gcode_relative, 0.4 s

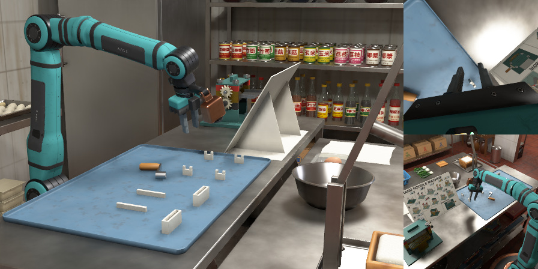R 642 40 99, -4 33 -94, 35 89 29, 33. Base. Camera 1422 -1436 495, -43 87 -25, 89 45 0

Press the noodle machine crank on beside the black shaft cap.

G91 G1 X18.1 Y-109.0 Z0.6 A-7.8 B-3.8 C19.1 S36.0
